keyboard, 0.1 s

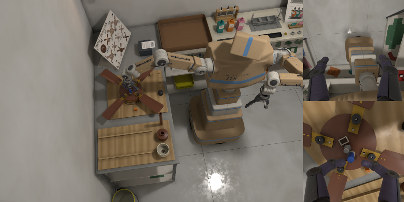R -266 1631 934, -1 100 0, 93 1 -37, 35, tips 0 -26 130, 0 25 130. L 641 1602 763, 0 100 0, -99 0 -11, 126, tips 0 75 146, 0 -74 147. Base. Camera 1754, -6 89 45, 100 7 0

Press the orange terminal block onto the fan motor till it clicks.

R> d25 s6 q5
